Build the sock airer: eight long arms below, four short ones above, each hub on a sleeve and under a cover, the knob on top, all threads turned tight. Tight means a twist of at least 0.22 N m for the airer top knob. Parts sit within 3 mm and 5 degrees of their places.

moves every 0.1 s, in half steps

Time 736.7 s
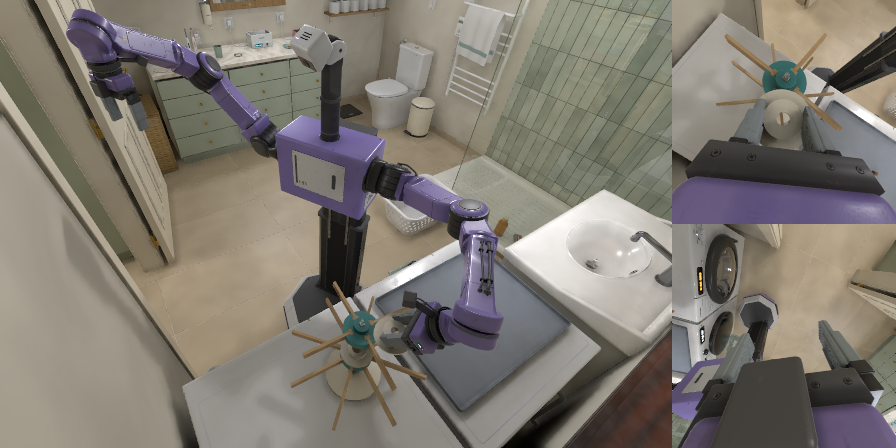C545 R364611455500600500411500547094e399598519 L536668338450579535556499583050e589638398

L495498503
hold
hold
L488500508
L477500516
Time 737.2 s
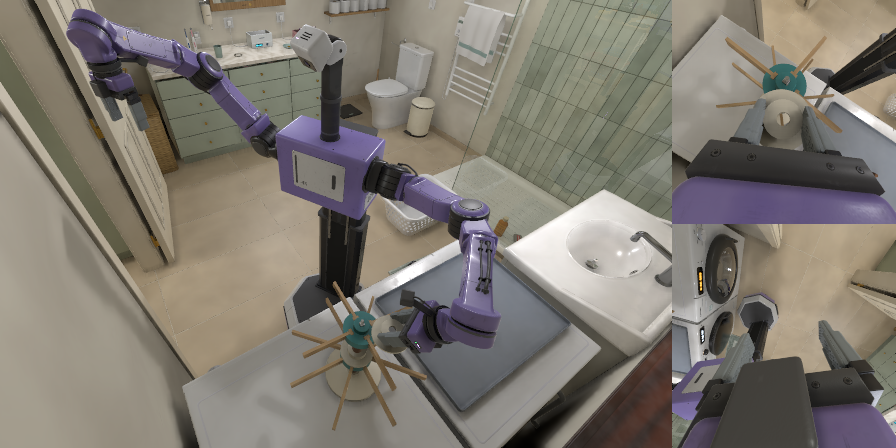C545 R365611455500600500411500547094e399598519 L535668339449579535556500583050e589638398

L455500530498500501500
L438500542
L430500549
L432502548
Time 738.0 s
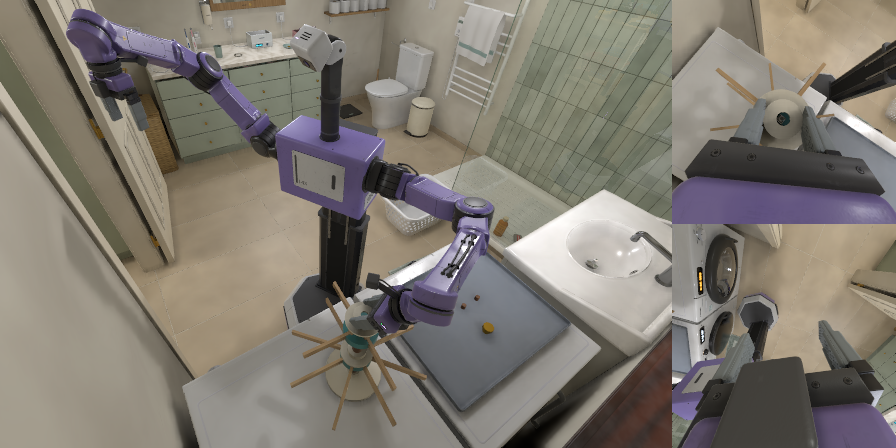C545 R364611455500600500411500547094e399598519 L521670349449579534556500583050e593639400

L496532502
L500532500
L500532500e504516498
L500532500e504516500
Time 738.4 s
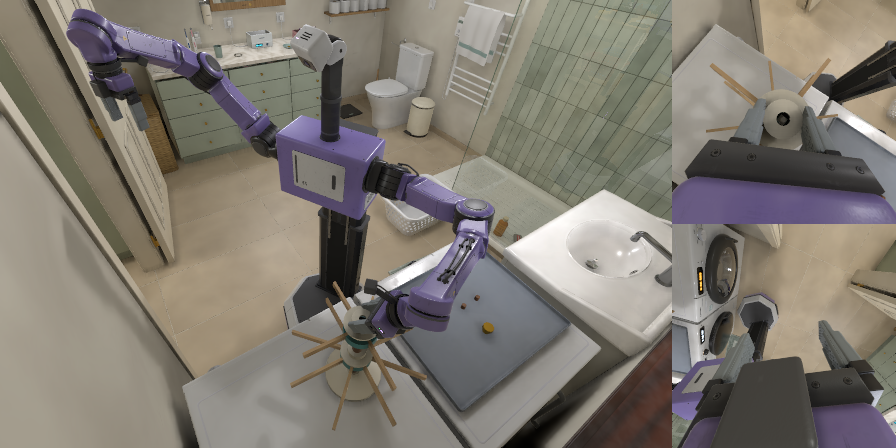C545 R365611455500600500411500547094e399598519 L520675349449579534556500583050e593640400

L500532500e504516500
L500530500
L502530499
hold
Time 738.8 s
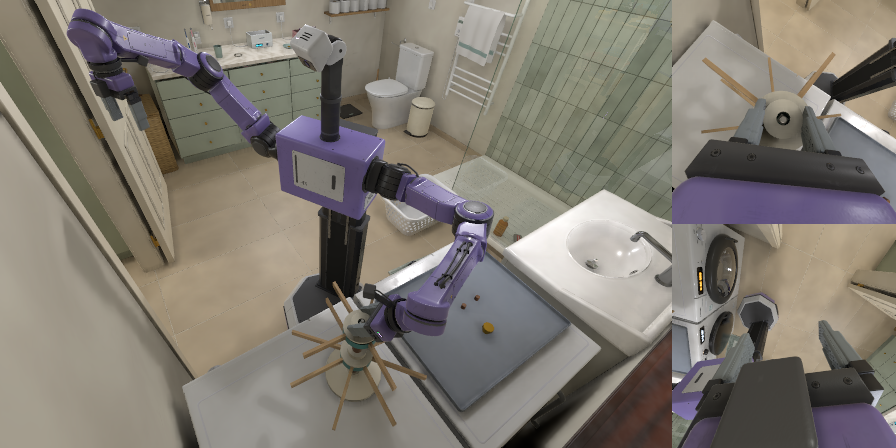C545 R364611455500600500411500547094e399598519 L520680349449579534556500583050e594642400

hold
hold
hold
hold
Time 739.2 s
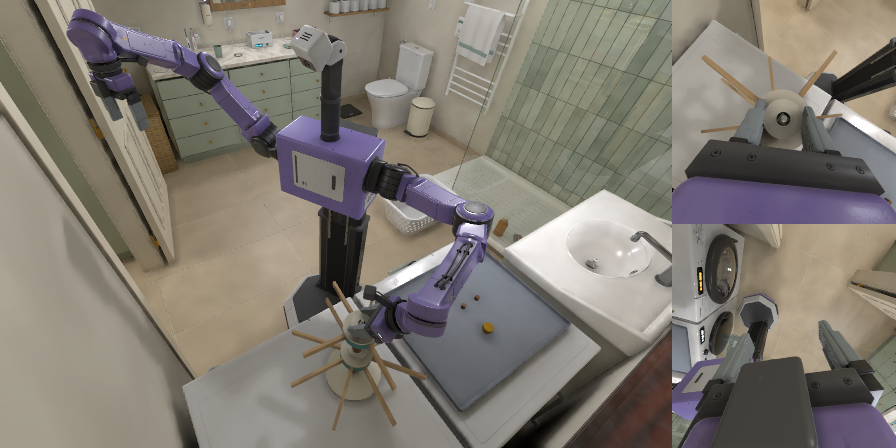C545 R364611455500600500411500547094e399598519 L520680349449579534556501583050e594643400

hold
L500502500500500500520
hold
hold
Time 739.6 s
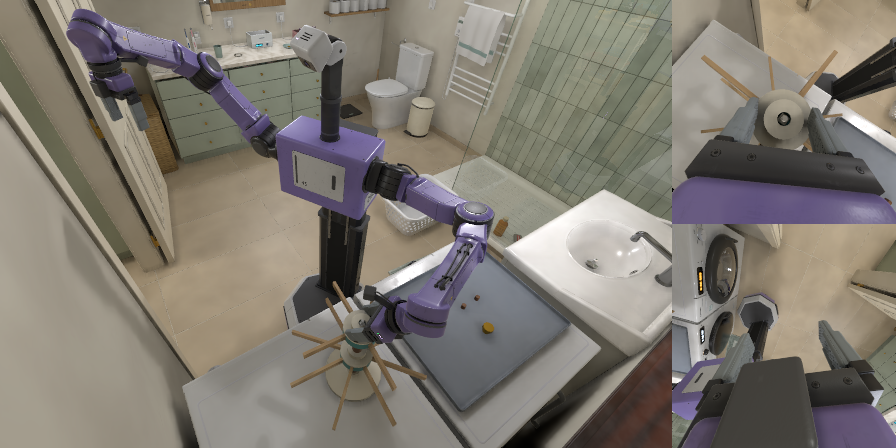C545 R365611455500600500411500547094e399598519 L520680349449579534556501583070e594643400

hold
L505496497
L513488491
L527478482
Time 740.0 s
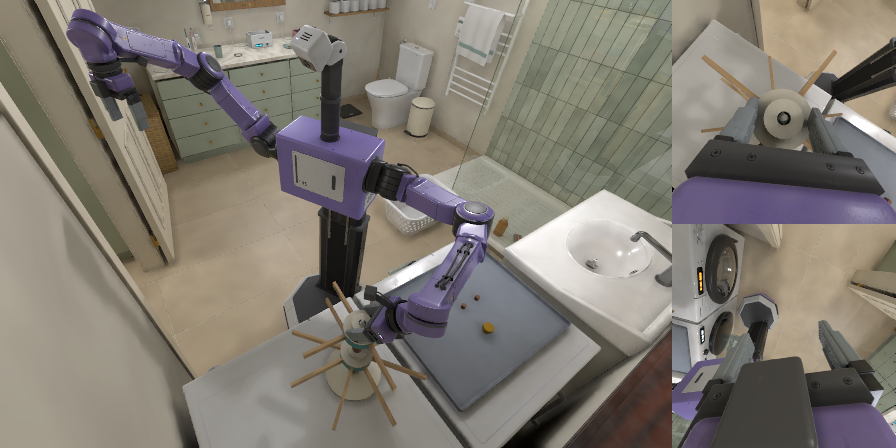C545 R364611455500600500411500547094e399598519 L521680349449579534556501583070e594642400

L540466473
L554464466501498502484
L566468462502496504500
L584484458505490506500
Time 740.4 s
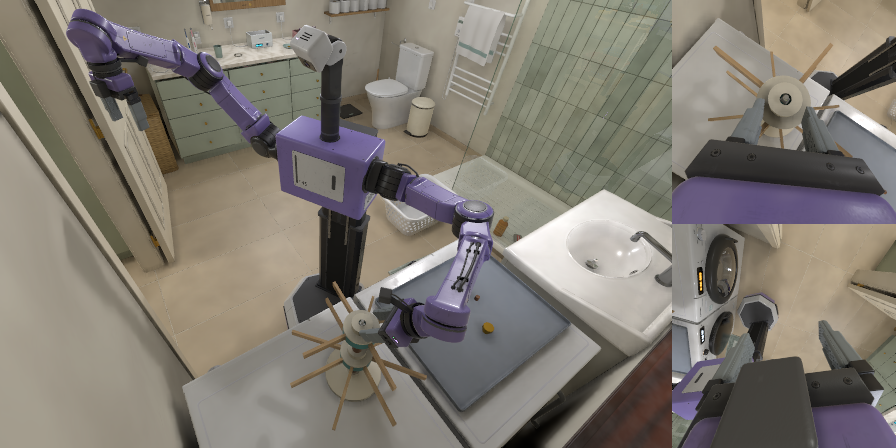C545 R364611455500600500411500547094e399598519 L528675344448578534555501583054e593641400

L609506454507482510500
L630532455506474512500
L644554461506468512500e540540522
L652570473505464509500e550544533
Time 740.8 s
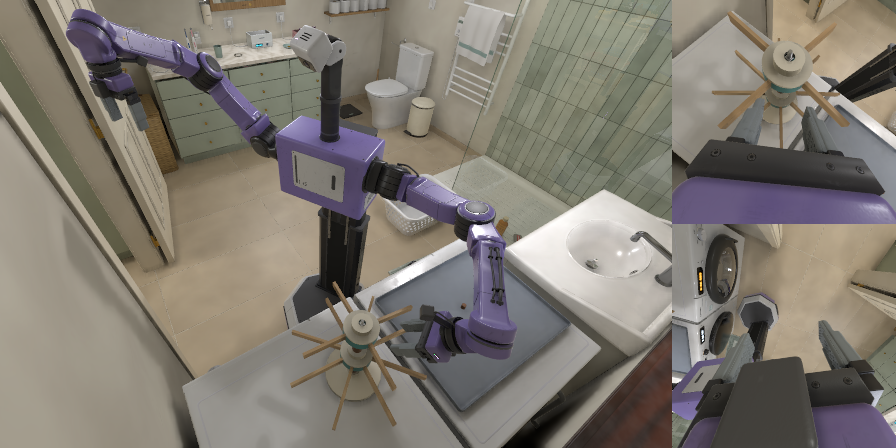C545 R364611455500600500411500547094e399598519 L546678337439574530545501589054e596644402

L653582483503462505500e555546542
L653588497501460502500e560546548
L651592507498458496500
L651594520497456490500
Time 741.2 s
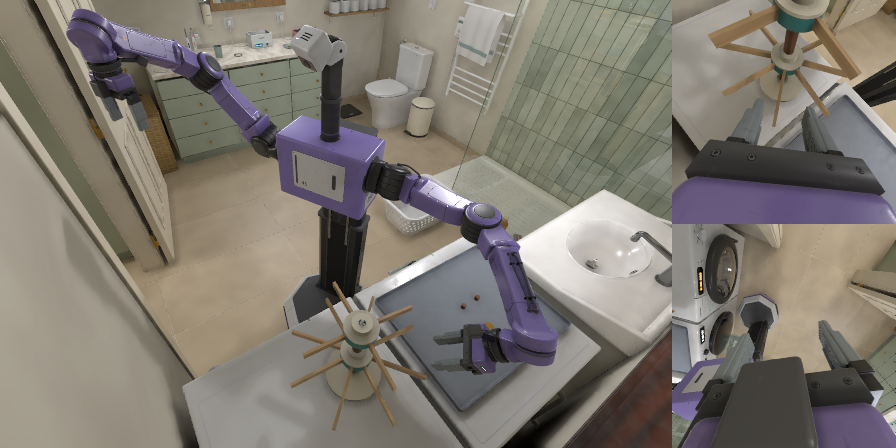C545 R365611455500600500411500547094e399598519 L570691335433572518525500597054e605651409

L650594532499454485500
L649596546498454479500
L645594557500454473500
L641592570502454468500
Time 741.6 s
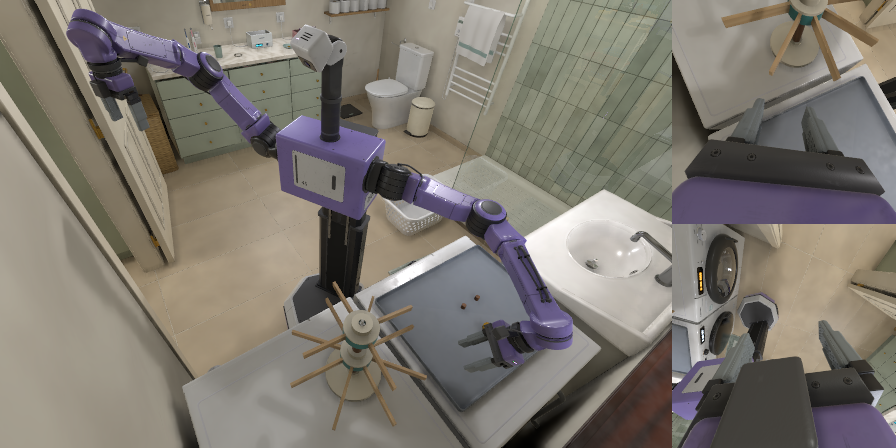C545 R365611455500600500411500547094e399598519 L593706340438578501501500600054e616659423

L636590584503452462500
L634586596507452456500
L628582608511452452500
L622578618516454447500
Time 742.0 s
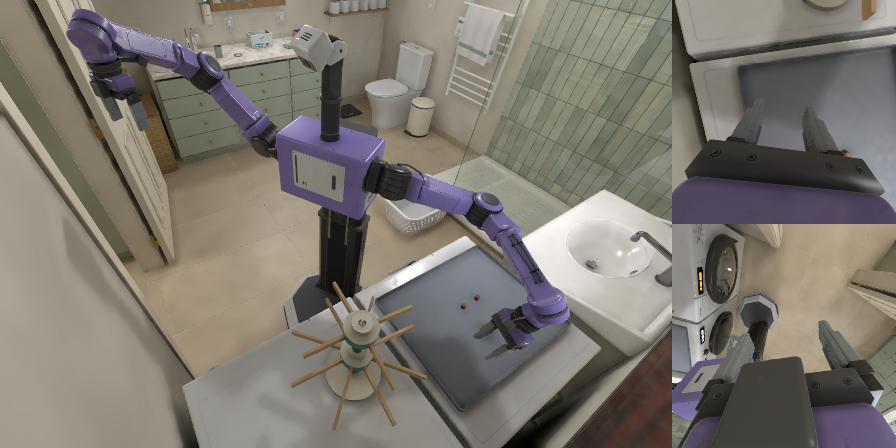C545 R365611455500600500411500547094e399598519 L614720354457590490475499597054e622666442

L616574627520456443500
L602568627522460446500e508494604
L585560619524466450500e503492581
L563554598520474461500
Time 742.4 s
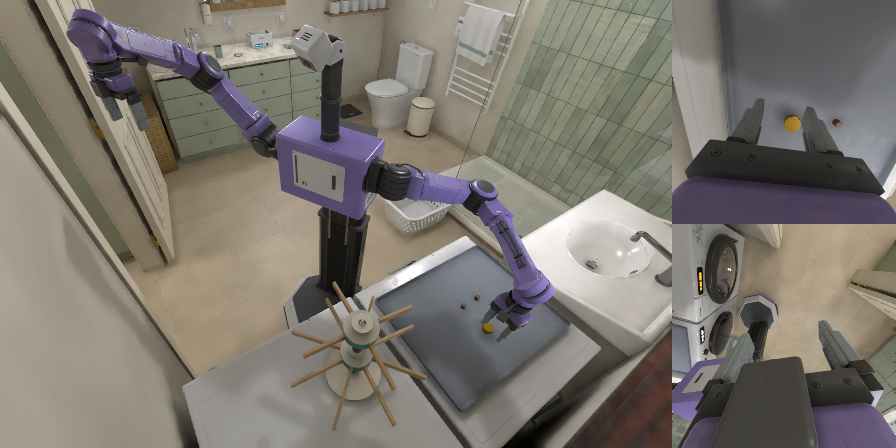C545 R365611455500600500411500547094e399598519 L631731373487599493454500589054e624667459

L541546569515482472500
L523534542510490484500
L510520520
hold
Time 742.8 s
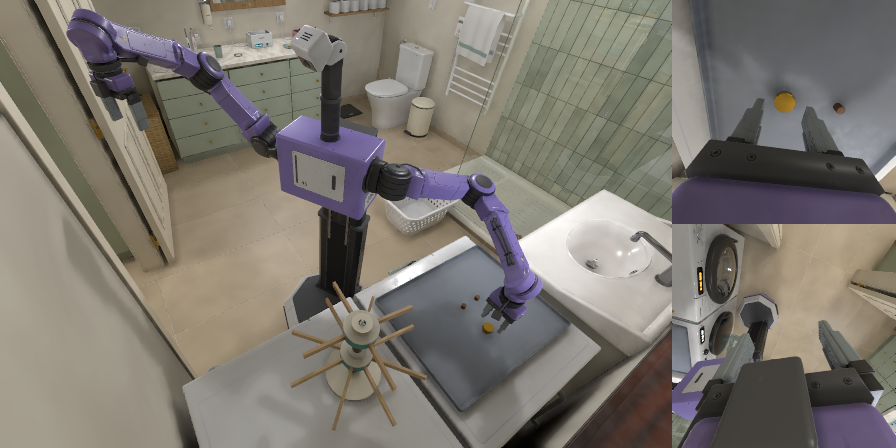C545 R365611455500600500411500547094e399598519 L636737382499600499447500585054e624666464

hold
L500500500502500499500
L500500500
hold
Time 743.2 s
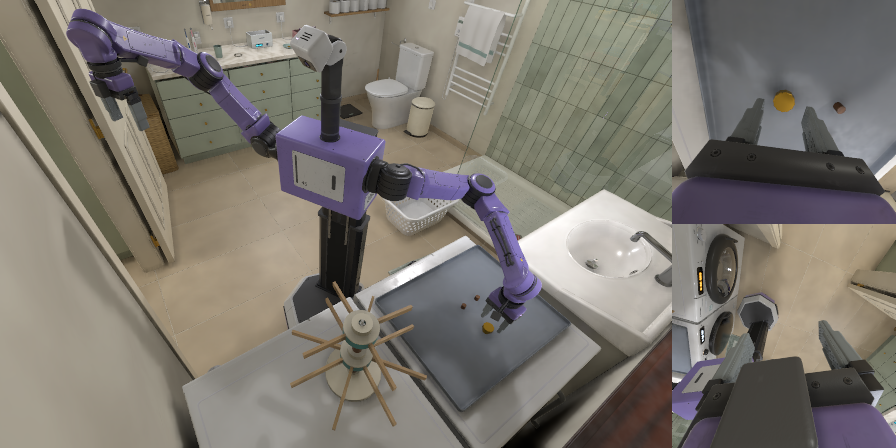C545 R365611455500600500411500547094e399598519 L637737382500600500447500585054e624666463

L500504500
L501512502
L501524502
L502540504
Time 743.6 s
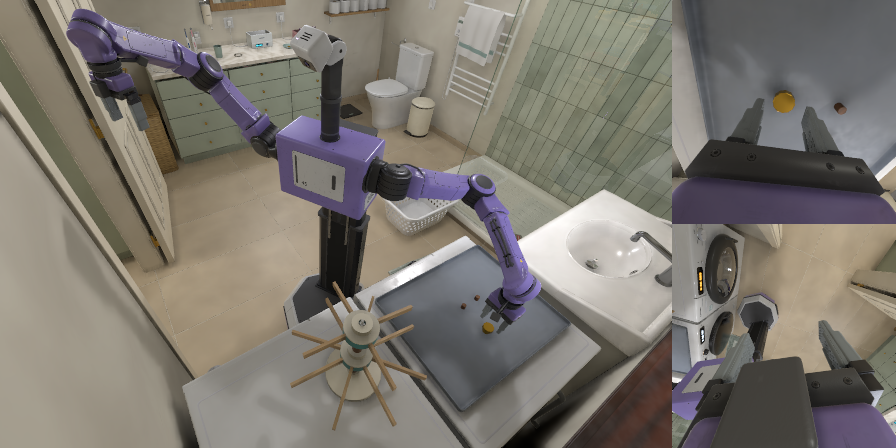C545 R365611455500600500411500547094e399598519 L637739382500600500447500585054e624666463

L503548501
L501552502e498514492
L503546501e497516495
L501538502499502498500
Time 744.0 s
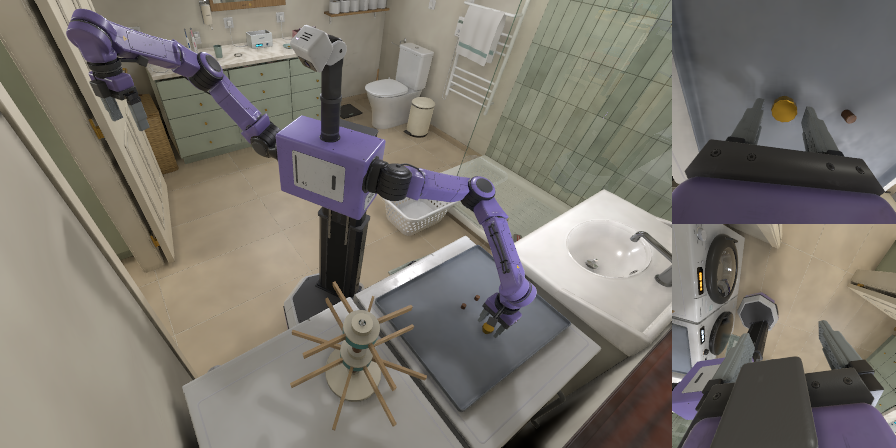C545 R365611455500600500411500547094e399598519 L637747383500600500447499585054e624668462

L500526500
hold
L500506500500500500500
hold
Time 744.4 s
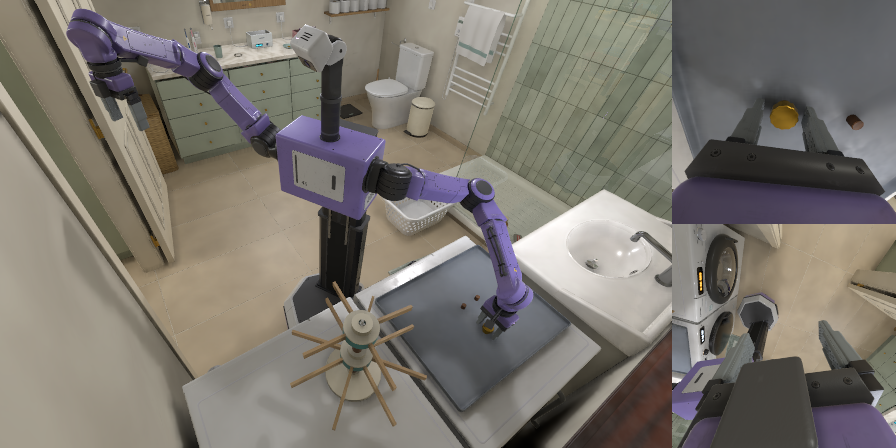C545 R365611455500600500411500547094e399598519 L637750383500600500447500585054e624669461

L500500500500500500471
hold
hold
hold
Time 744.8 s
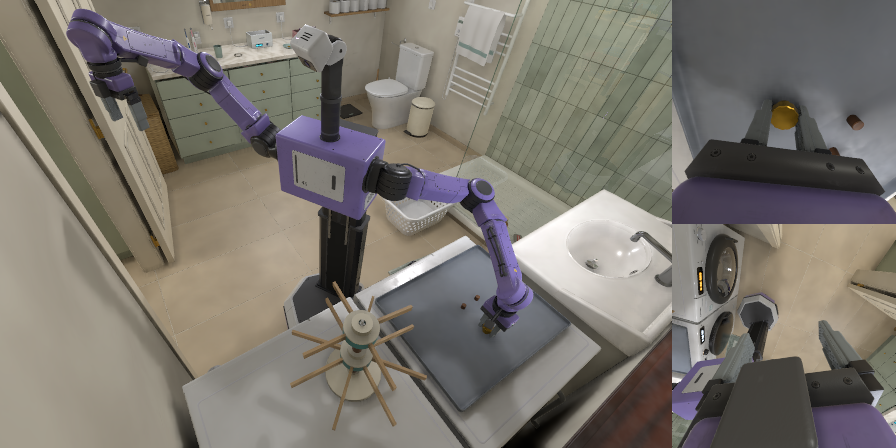C545 R365611455500600500411500547094e399598519 L637750383500600500447500585035e624669461

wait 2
L500486500
L500472500
L500446500
L498430501e502484513
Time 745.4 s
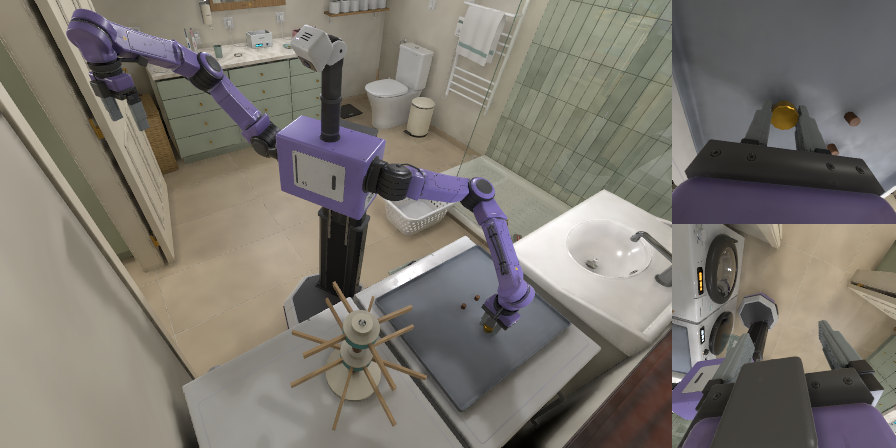C545 R365611455500600500411500547094e399598519 L637747382500600500447500585035e624667462

L495426498501502502500e501486515
L489434492499506503500
L472442476498516505500
L452446459497526508500
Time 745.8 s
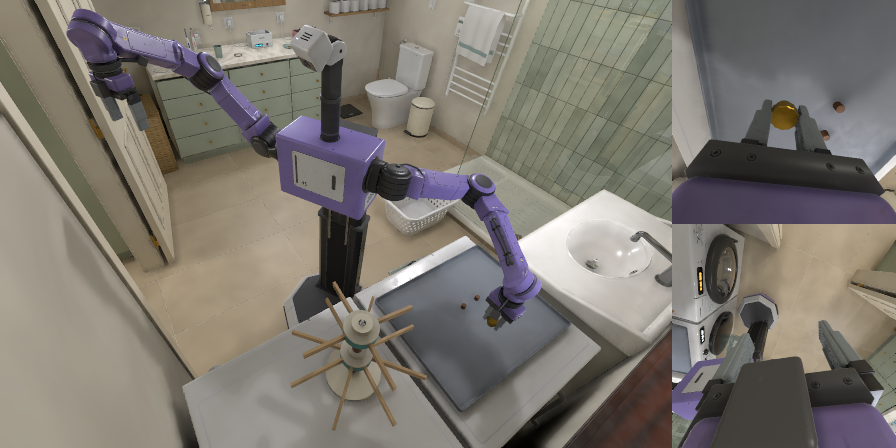C545 R365611455500600500411500547094e399598519 L636736382499600499450500587035e624666463

L424442438495542512500
L400438425496554513500e501498444
L381432415495562516500
L371428413496564515500
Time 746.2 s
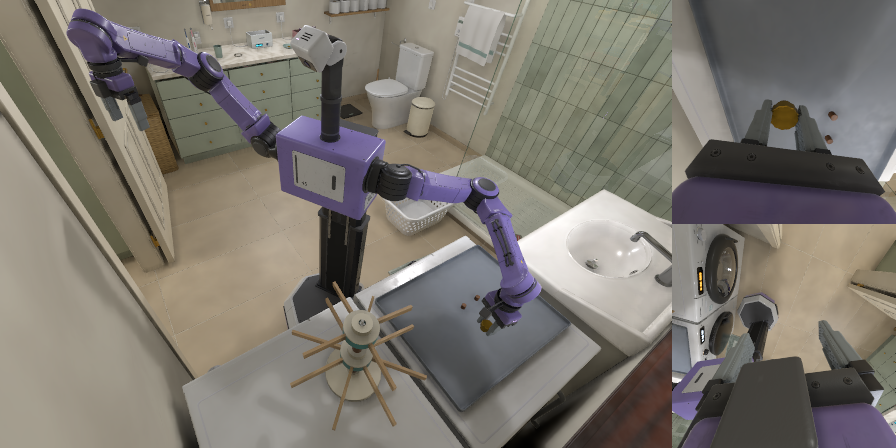C545 R365611455500600500412500547094e399598519 L622727371492600498473500596035e624665456

L367426415497566513500
L366426420498564510500
L363422424499564507500
L363420428501562506500
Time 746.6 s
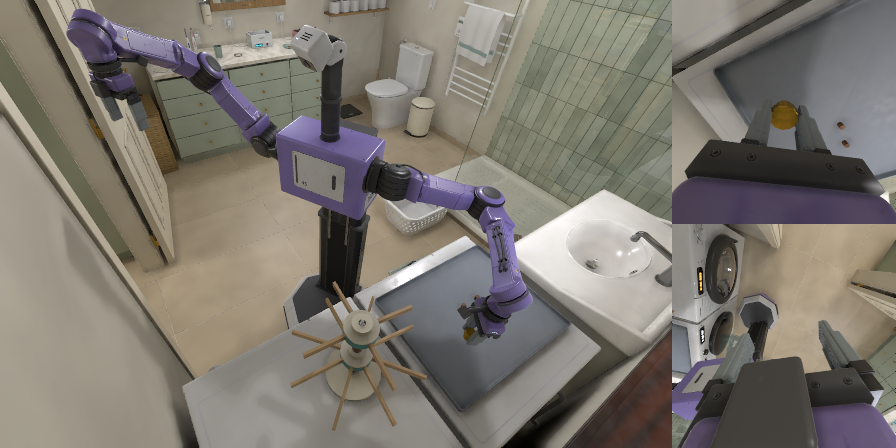C545 R365611455500600500411500547094e399598519 L601715358487599501508500600035e623661440

L363416433500560504500
L365416436501558502500
L365412441499558498500
L365410445498556496500
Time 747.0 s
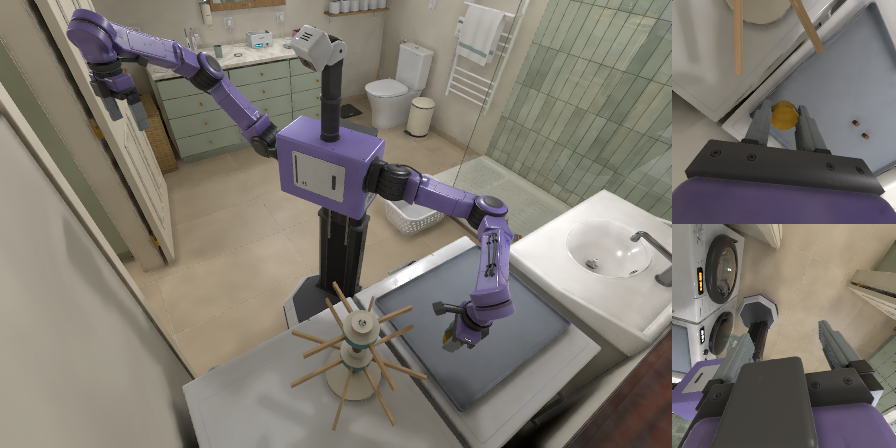C545 R365611455500600500411500547094e399598519 L580702348486599506539500592035e616657423

L363408450496554496500
L363406455496552496500
L363404459495550494500
L363404464492548493500
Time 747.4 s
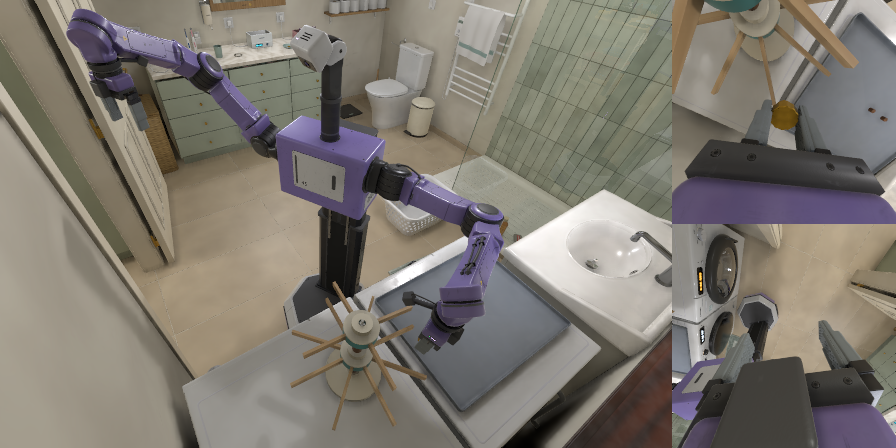C545 R365611455500600500411500547094e399598519 L559688340491599508564500577035e604650408

L363404473491546491500
L364408484488542490500
L376422498488536490500
L393440509489528492500
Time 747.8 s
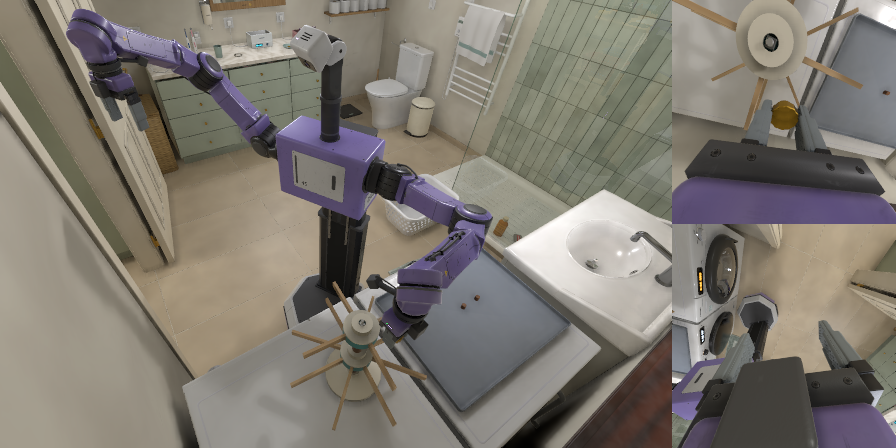C545 R364611455500600500411500547094e399598519 L538674337497600504580500560035e590642398

L422464519491518496500e462480483
L448484522495510498500e483494493
L471496517
hold
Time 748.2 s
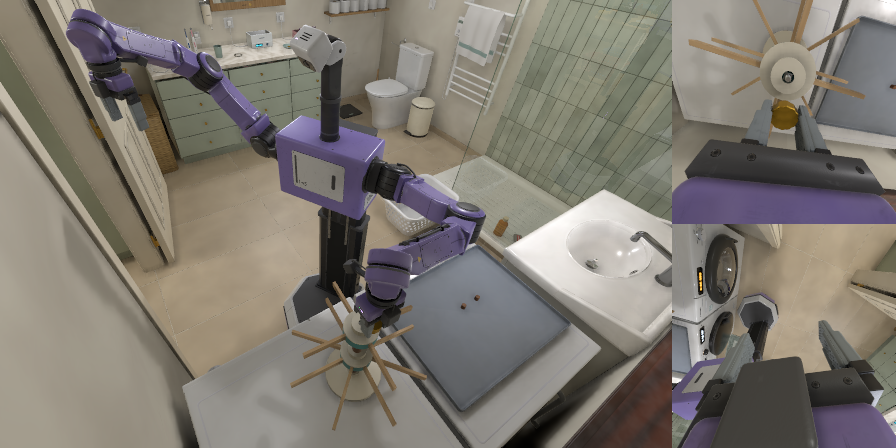C545 R364611455500600500411500547094e399598519 L527669340500600500585500553035e585639396

hold
L499500503
hold
hold
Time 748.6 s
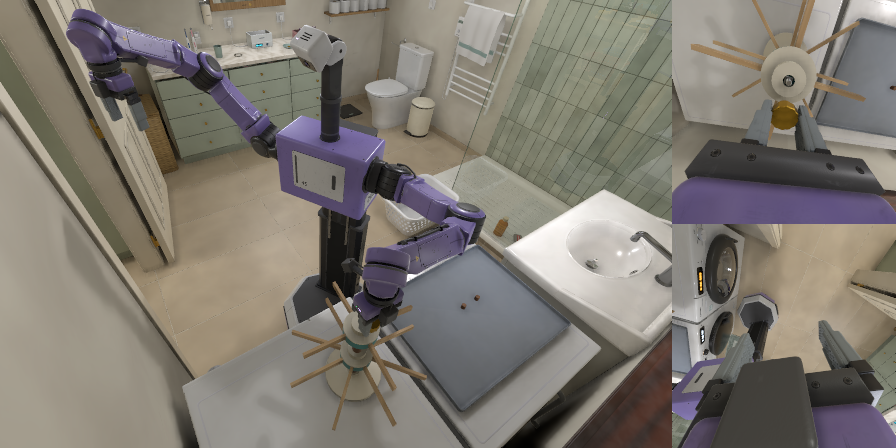C545 R364611455500600500411500547094e399598519 L527670340500600500585500553035e585639396

hold
hold
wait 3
L495500512
L487500522499500498500
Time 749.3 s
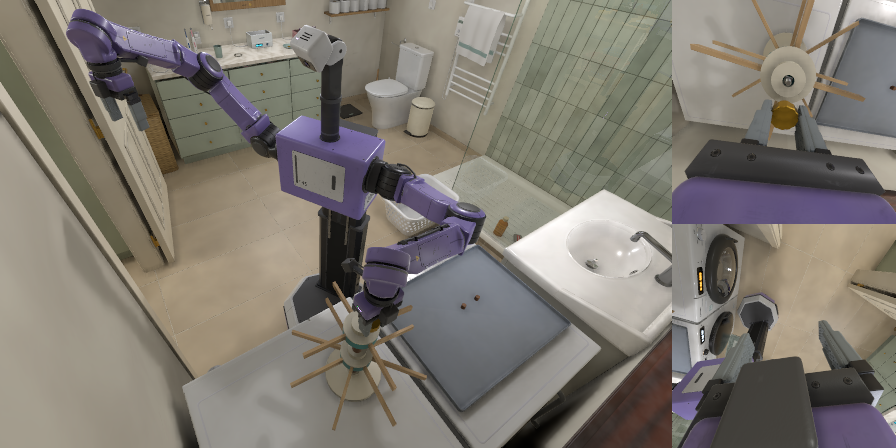C545 R364611455500600500411500547094e399598519 L527670341500600500585500553035e585639396

L480504535
L475508539
L480516532
L488524520500500500500
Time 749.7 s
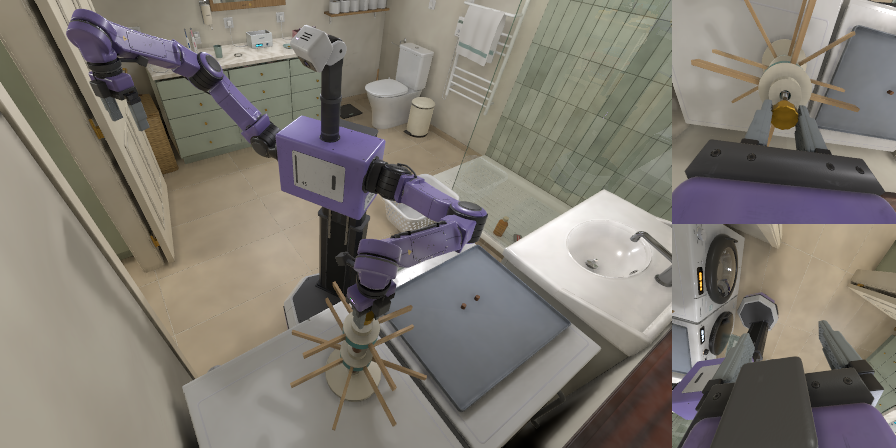C545 R364611455500600500411500547094e399598519 L524671346501600499585500553035e586639397

L496526509
L499526503
L501520502
L501516502
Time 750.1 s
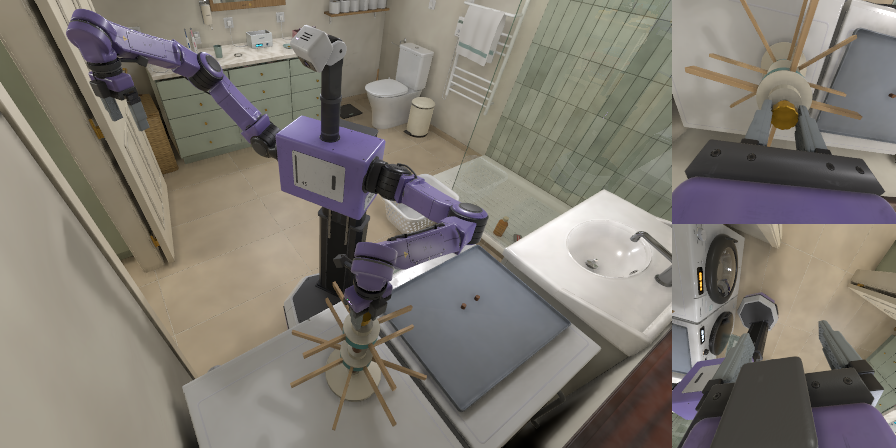C545 R365611455500600500411500547094e399598519 L523675347500600500585500553035e587640397

L501512502
hold
hold
hold
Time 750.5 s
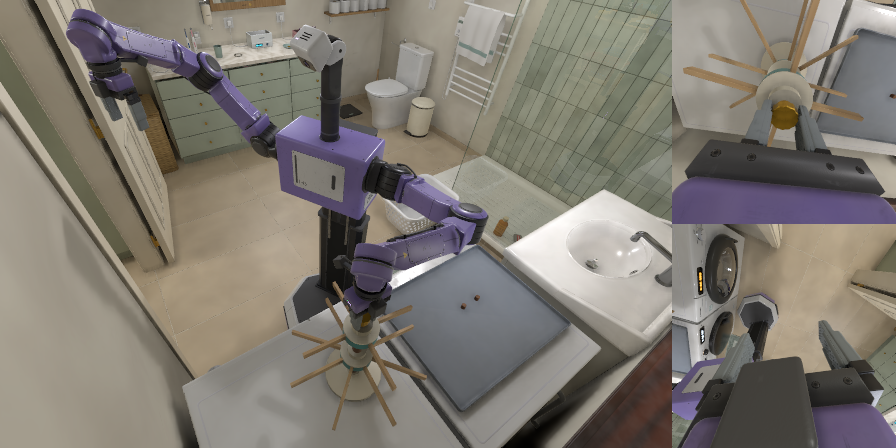C545 R364611455500600500412500547094e399598519 L523675347500600499585500553035e588640397

L500506500500546500500e501514497
L500506500500594500500
L500506500500632500500e498530492
L501506502502648499500
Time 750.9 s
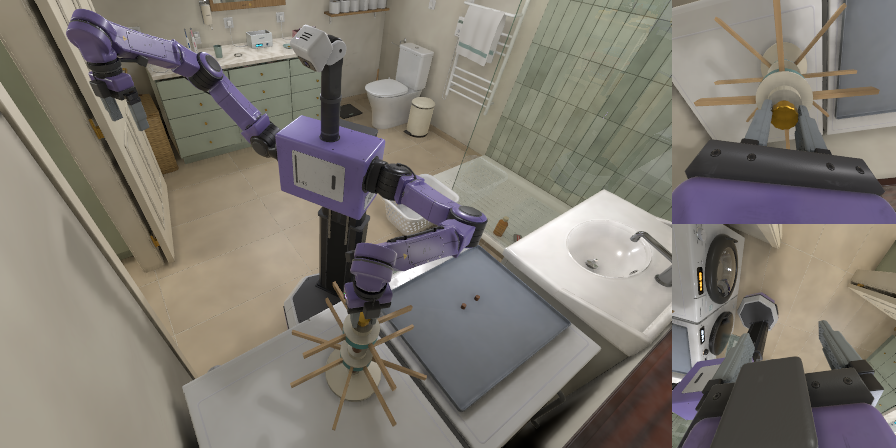C545 R364611455500600500411500547094e399598519 L523675347500600499600500510035e587642396

L503506501502652499500
L503506501501654497500e496532493
L503506501501656497500
L503506501501656497500
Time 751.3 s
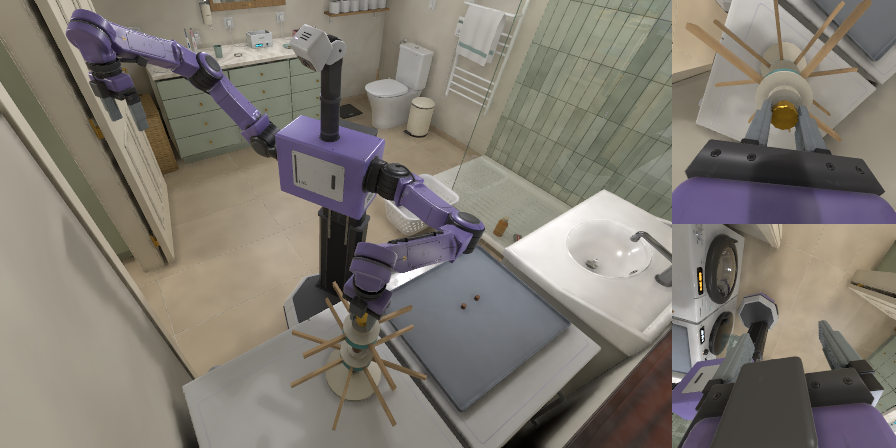C545 R364611455500600500411500547094e399598519 L522675347500600499575500434035e587647395

L504506500501656497500e495532494
L504506500501656497500
L504506500501656497500
L504506500501656497500e500512500
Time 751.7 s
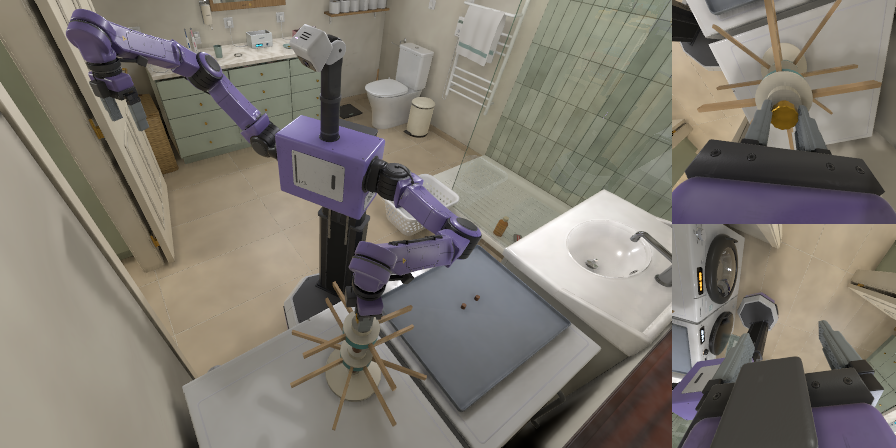C545 R364611455500600500411500547094e399598519 L522675347500600500502500400035e586651394

L506506499499656498500
L505506497499656498500e500498500
L505506497501656497500
L505504497501656497500e504500503
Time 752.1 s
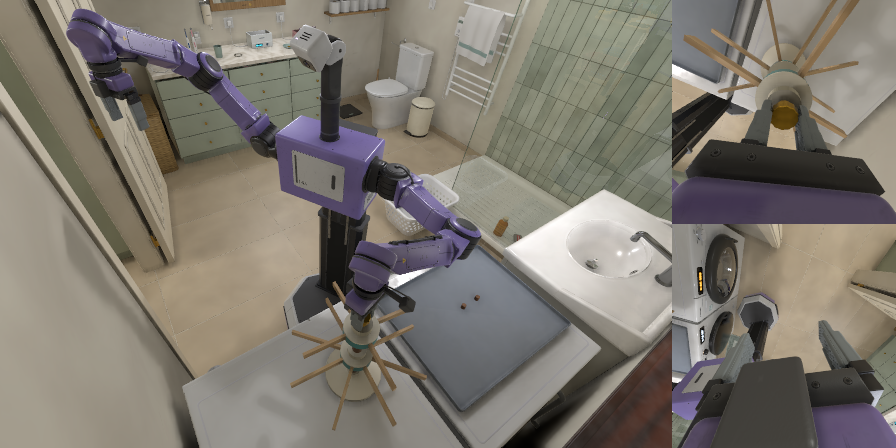C545 R364611455500600500411500547094e399598519 L522676348500600499427500431035e586651394

L505504497501656497500e500498500
L504504496501656497500e504498503
L504504496501656497500
L504504496501656497500e500502500
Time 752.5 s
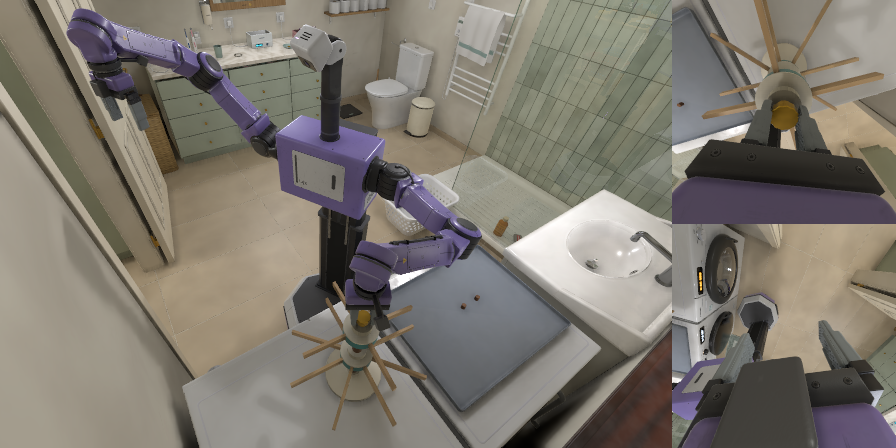C545 R364611455500600500411500547094e399598519 L523676348500600500400500508035e586651394

L503504496501656497500e500500500
L503504496499656498500e500496500
L503504496499656498500
L503504496499650498500e500498500
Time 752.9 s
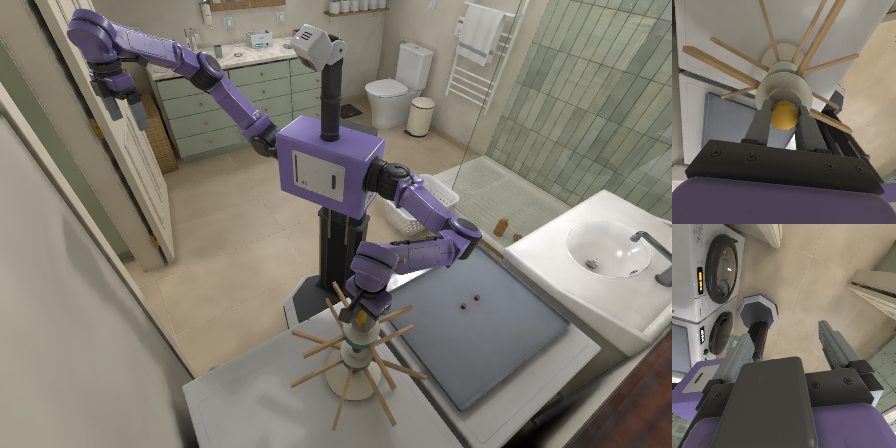C545 R364611455500600500411500547094e399598519 L523676348500600500438500579035e586651394

L501504497499610498500
L501504497499566498500
hold
hold
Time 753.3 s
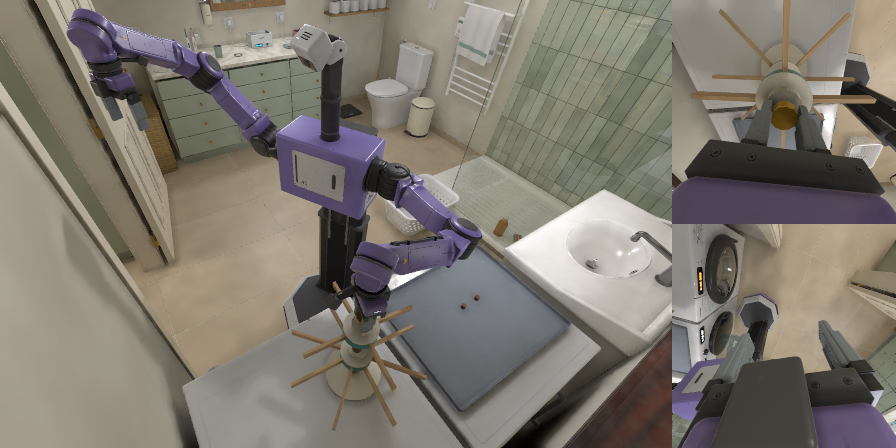C545 R365611455500600500411500547094e399598519 L523676348500600500472500596035e586651394

hold
hold
L501504497499500498510
L501504497499500498508
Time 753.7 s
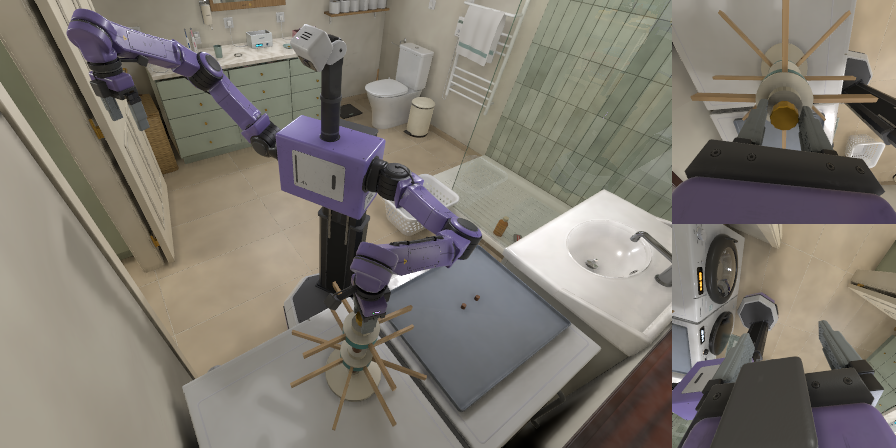C545 R365611455500600500411500547094e399598519 L523676347500600500473500596044e586651394

hold
L501500502
L500498504500492500500
L500498504500454500500
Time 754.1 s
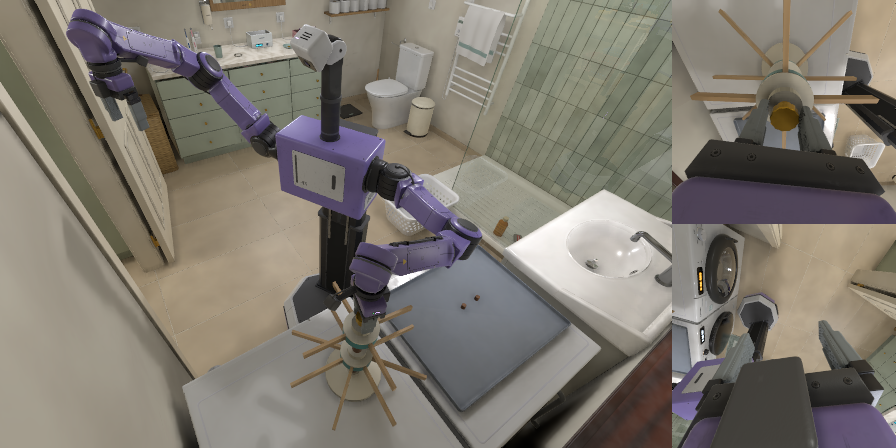C545 R364611455500600500412500547094e399598519 L523676348500600500470501596043e586651394

L499500503500412500500
L500500500498376501500
L500500500498358501500e508478507
L500500500498352501500
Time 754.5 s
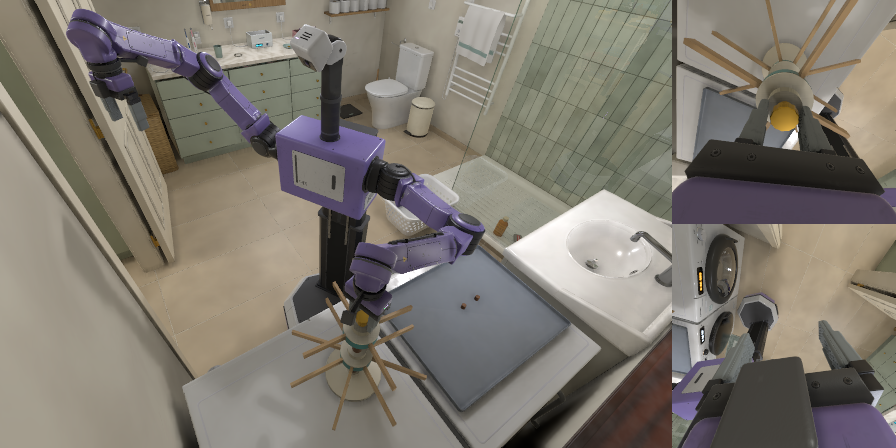C545 R364611455500600500411500547094e399598519 L523676348501600499420501559043e587648395

L501500502498350501500
L500500500498348501500
L500500500498348501500e504476507
L500500500500348500500
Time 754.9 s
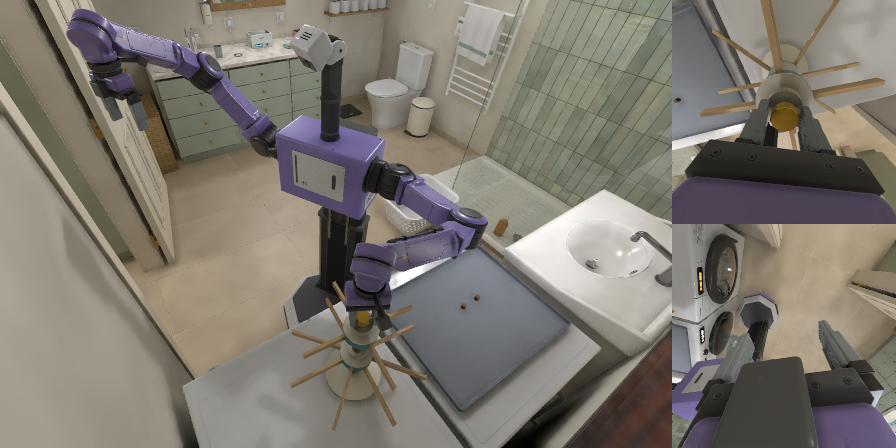C545 R364611455500600500412500547094e399598519 L523676348501600499402500482043e588644396

L500500500501348502500
L500498500499348503500e504478507
L502498499498348501500
L502500499498348501500
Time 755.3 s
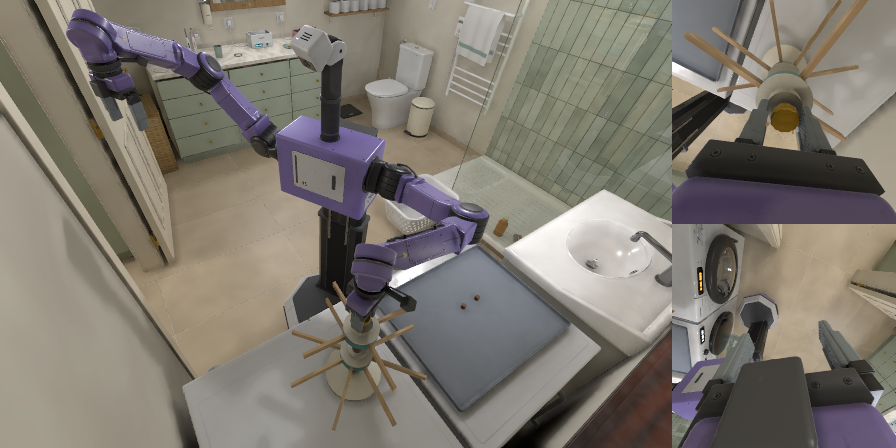C545 R365611455500600500412500547094e399598519 L523676348500600499446500416043e588640397

L500500500500348500500
L500500500500348500500e498478505
L500498500500348500500
L500500500498348501500
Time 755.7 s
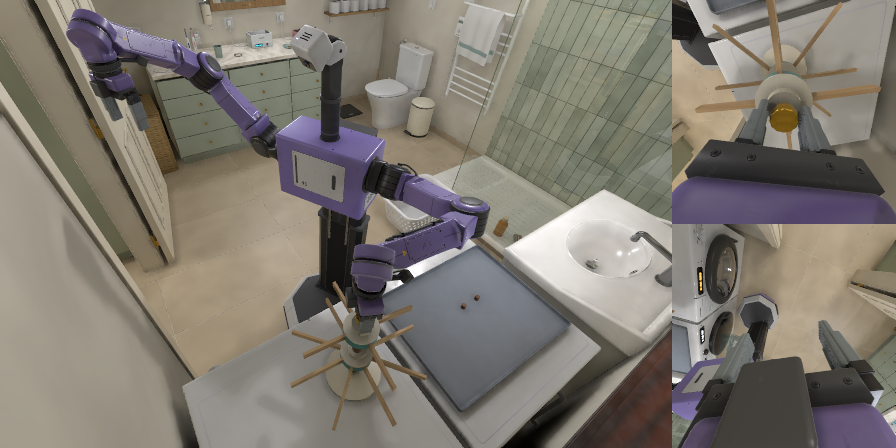C545 R364611455500600500411500547094e399598519 L523676348501600499524499403043e588636398

L501500502498348501500
L501500502498350501500e500476509
L501498502499350503500
L500500500499348503500
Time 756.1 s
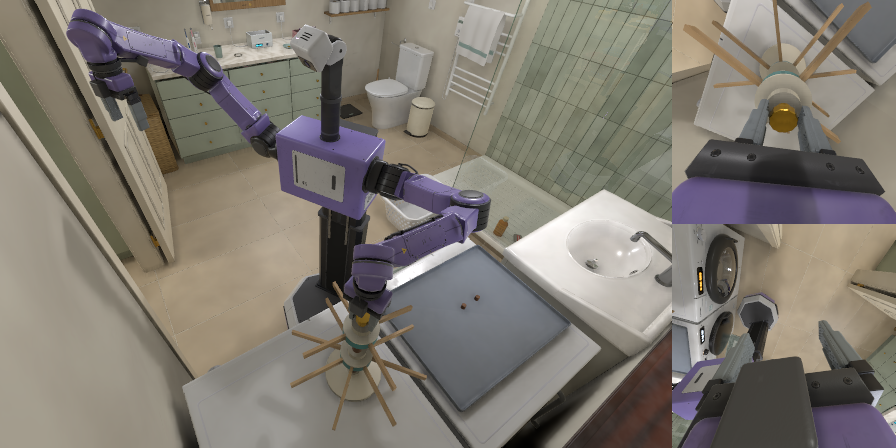C545 R365611455500600500411500547094e399598519 L523676348501600499587499451043e588632400

L500500500499348503500e496472509
L500500500500348500500
L500500500500348500500e494472510
L500498500500348500500
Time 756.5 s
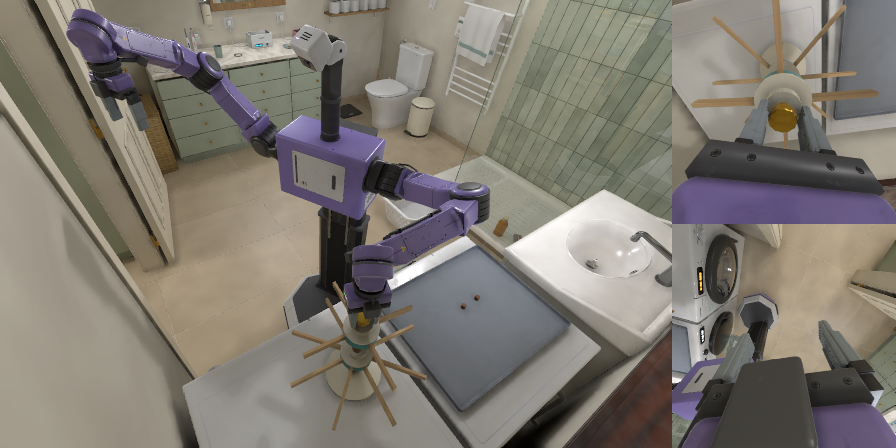C545 R365611455500600500411500547094e399598519 L523676348501600499595499530043e587627401

L500498500498356501500
L500498500498394501500
L502500499498438501500
hold
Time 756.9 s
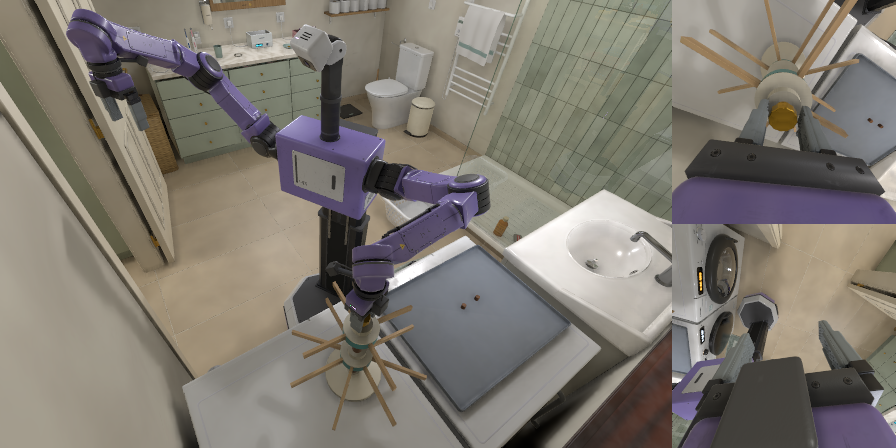C545 R364611455500600500411500547094e399598519 L523676348501600499565500576043e586622403

L500500500500490500482
hold
hold
hold
